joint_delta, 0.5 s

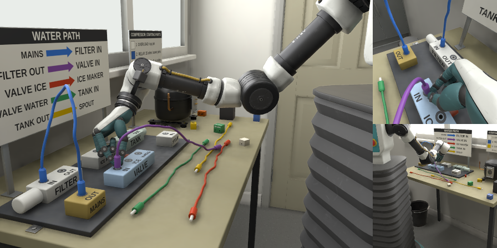R joints 32 16 73 50 -80 -4, 573 -229 59, -19 51 -84, 97 22 -8, 0, tips 15 41 124, 17 53 125, 6 44 71, -10 40 63, -22 39 58. Torso joints 419. Base. Camera 559 539 353, -19 -95 -26, -98 20 0

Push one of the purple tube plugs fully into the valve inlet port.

R502502494507497497514t500486501i498518500m500500503r500500502l500500502 B500500500
